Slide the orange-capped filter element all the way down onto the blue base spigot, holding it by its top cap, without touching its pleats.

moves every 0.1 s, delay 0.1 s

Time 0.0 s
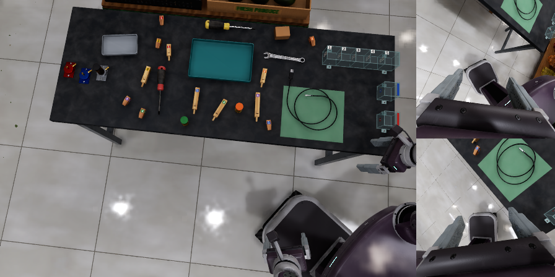C580 R626747280460591511559516579094e659646225 L555738216521592534595473515094e587645162

hold
B501502499
B504506495
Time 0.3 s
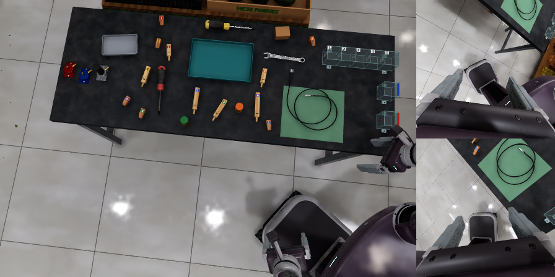C580 R626747280460591511559516579094e659646225 L555738216521592534595473515094e587645162

B508511489
L498500499 B512517483
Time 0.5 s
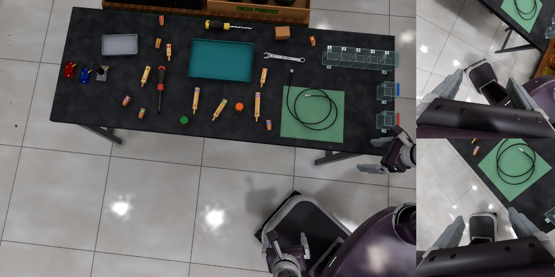C580 R625747280459591512560516579094e657646224 L553737216521592534595473514094e584645162

B516523478
R498499499 B520529472
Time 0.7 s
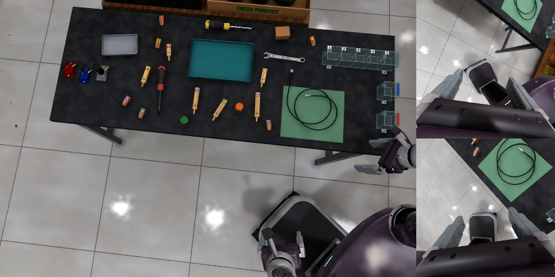C580 R623747279460591513562516577094e653646223 L549737218522592533596473511094e578645163

B524534467
B527538463
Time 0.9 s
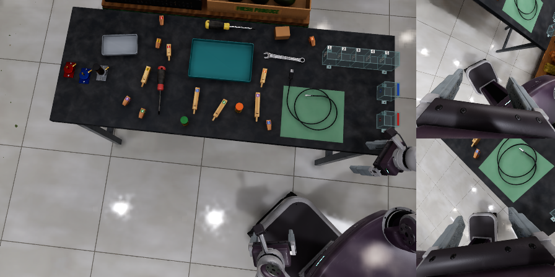C580 R619747278461591515566516574094e647646220 L542737220524592532596473507094e569645164

B531542459
B534546455
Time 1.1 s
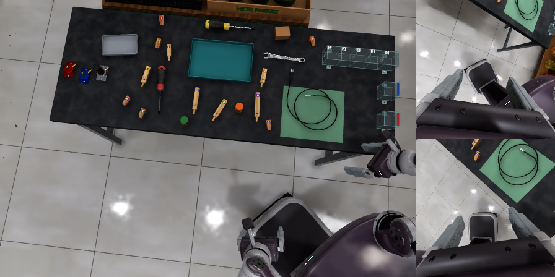C580 R614747277462591517570516570094e638646218 L534737224526592530596473501094e558645166

B537550451
B539553448
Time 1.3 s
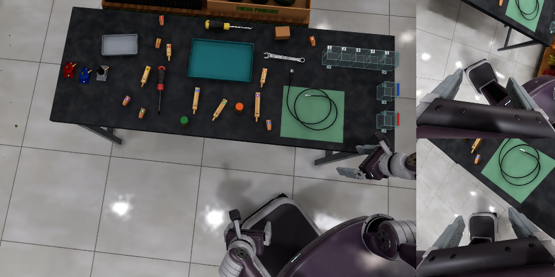C580 R608747276463591520575516564094e628646215 L524737229528592529596473494094e544645169

B541555445
B543557443
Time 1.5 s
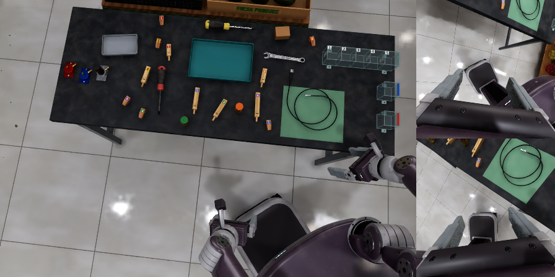C580 R602747275465591523580516558094e617646213 L514737235530592526595473486094e529645174

B544559442
B545560442
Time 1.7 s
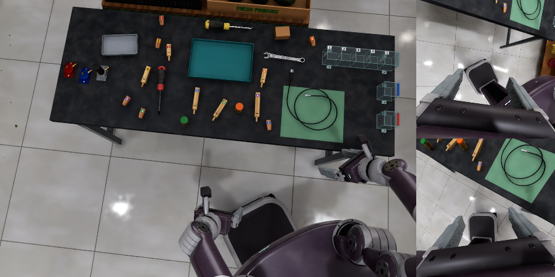C580 R595747275467591526584516551094e604646212 L504738243532592524594473478094e514645181

B545560441
B545560440
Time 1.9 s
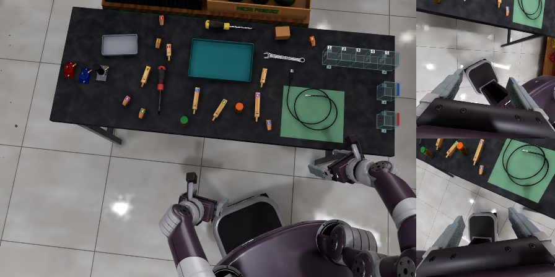C580 R587747276469591529588516544094e592646212 L494738251534592521591473470094e499645189

B544559441
B543558443
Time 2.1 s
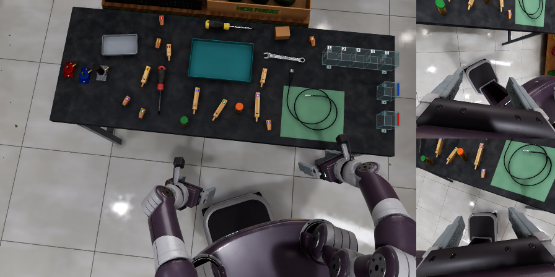C580 R580747277472591531592516536094e579646213 L485738261536592518588473462094e485645198

B542556445
B540554447
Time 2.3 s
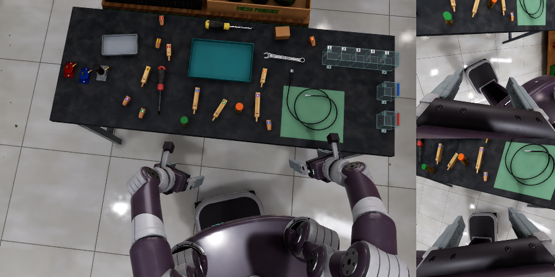C580 R573747279475591534595516528094e567646215 L478738271537592515585473455094e472645208

B538551450
B535548453
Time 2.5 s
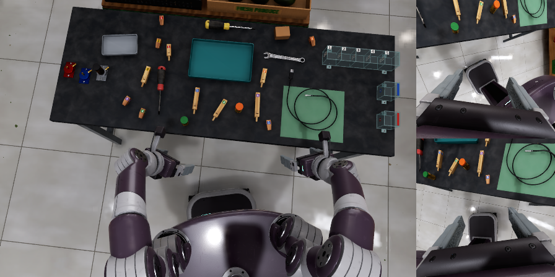C580 R567747281477591535596516521094e557646218 L471738280538592512581473449094e461645218

R501500500 B532543457
B529539461
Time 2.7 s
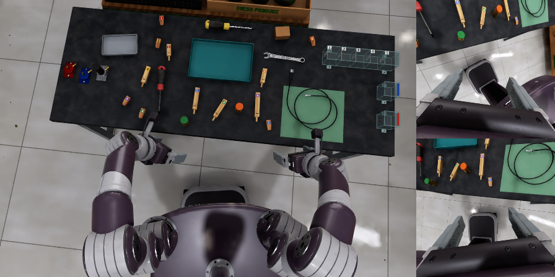C580 R562747284480591537598516515094e548646221 L466738289539592509578472444094e452645227

B526535466
B522531471
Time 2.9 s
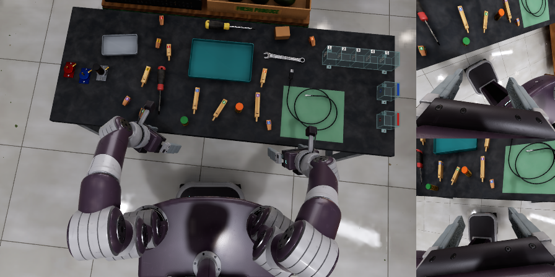C580 R559747286482591538598516510094e541646224 L463738296539592507575472440094e446645235

B517525476
B513520481
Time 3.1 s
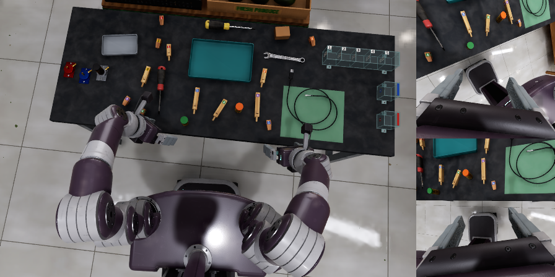C580 R556747288483591538599516506094e536646227 L461738301540592506573472437094e441645241

B510514486
B506508492
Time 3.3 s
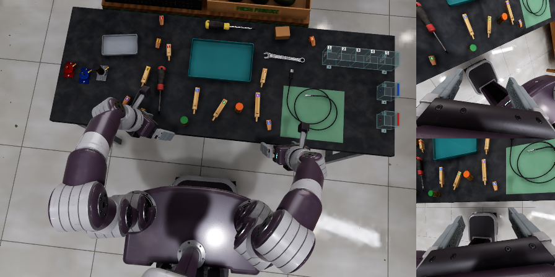C580 R554747288484591539599516504094e533646228 L460738304540592505571472435094e439645245

hold
hold
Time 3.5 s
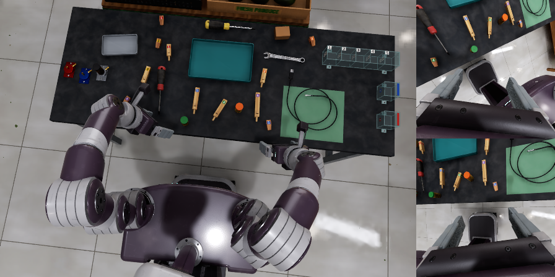C580 R554747289484591539599516503094e532646228 L459738305540592504571472435094e438645246

hold
hold
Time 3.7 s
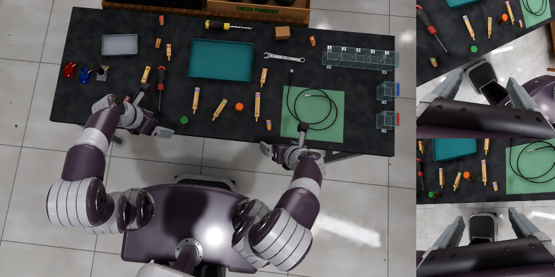C580 R555747288484591539599516503094e532646228 L460738304540592505571473435094e438645245

hold
L504502503502502499495
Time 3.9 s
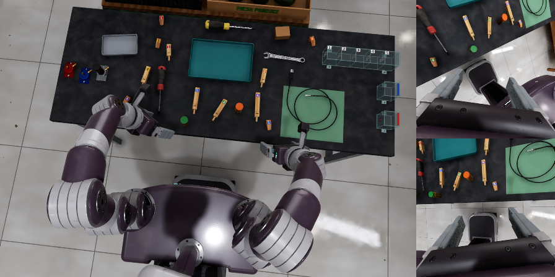C580 R555747288484591539599516503094e532646228 L460738304540592505571473435094e438645245

L511505506504504499489
L520509510505506499500
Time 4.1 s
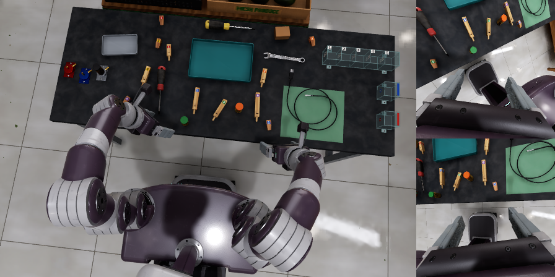C580 R555747289484591539599516503094e532646228 L462739306541591506569474432083e438645247

L529512514506507498495
L536516518507507498500
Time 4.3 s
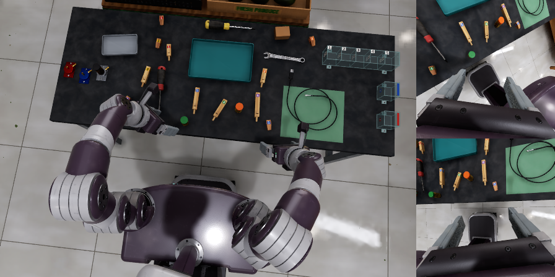C580 R555747288484591539599516503094e532646228 L468741308542591507565476428078e439646251

L540519521507508498494
L542521522508508497500
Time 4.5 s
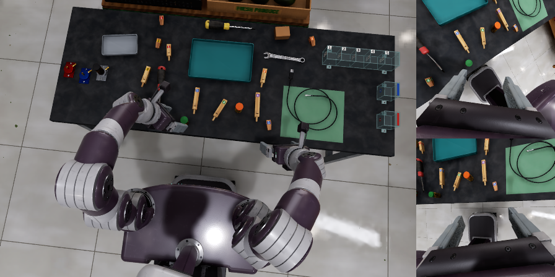C580 R555747289484591539599516503094e532646228 L477745313543590509560479423072e442647257

L543522522508508497495
L543522521508508497500
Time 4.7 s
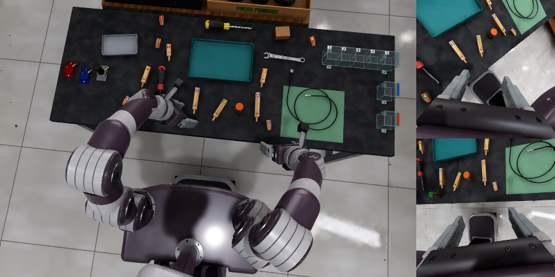C580 R555747289484591539599516503094e532646228 L486751317545589511555482419067e446650264

L542523521508508497494
L541525520508508497500
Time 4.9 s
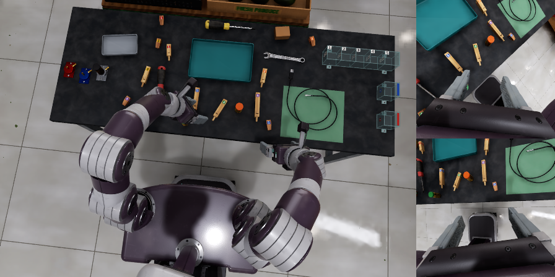C580 R555747289484591539599516503094e532646228 L495756322547587512550485415061e451654271

L541526519509508496495
L538526518509508496500
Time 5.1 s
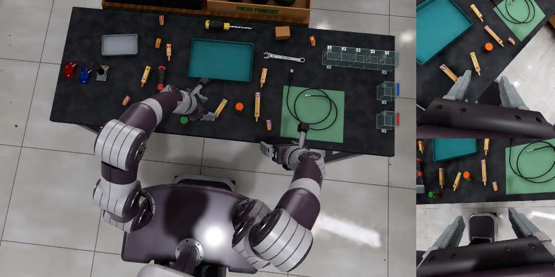C580 R555747289484591539599516503094e532646228 L504761325550586514544489411056e456659277

L534526516508508497500
L528523512507507497500
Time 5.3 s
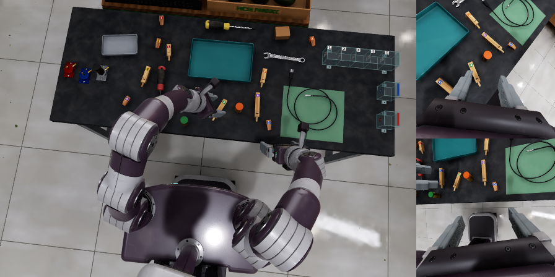C580 R555747289484591539599516503094e532646228 L511767329552584515538493408056e461664282

L522519509507506497500
L515513506506505498500
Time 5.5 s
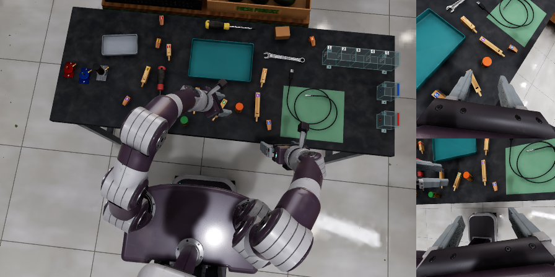C580 R555747289484591539599516503094e532646228 L517772331554582516534496406056e464669285

L509509503505504498500
hold
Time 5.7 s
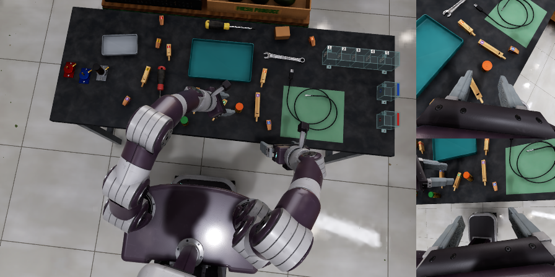C580 R555747289484591539599516503094e532646228 L519774331556581517531499405056e466671286

L500500501
hold
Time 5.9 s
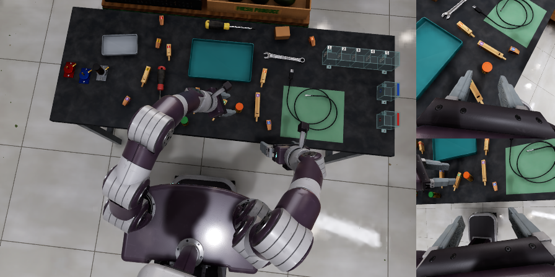C580 R555747289484591539599516503094e532646228 L519774332556581518530500405056e466672286

hold
hold
hold
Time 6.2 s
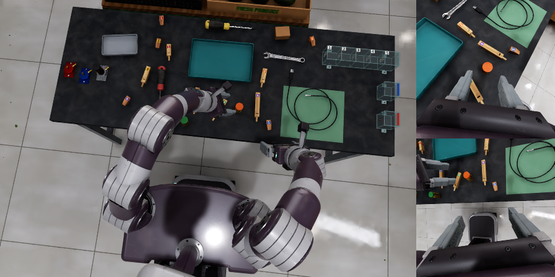C580 R555747289484591539599516503094e532646228 L519775332556581518530500405056e466672286

L499498499
hold
L499498499500501500500
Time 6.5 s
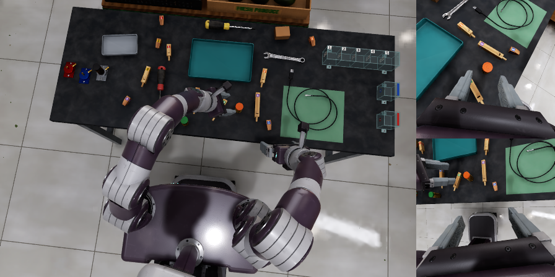C580 R555747289484591539599516503094e532646228 L519774332556581518530500405056e465672286

hold
hold
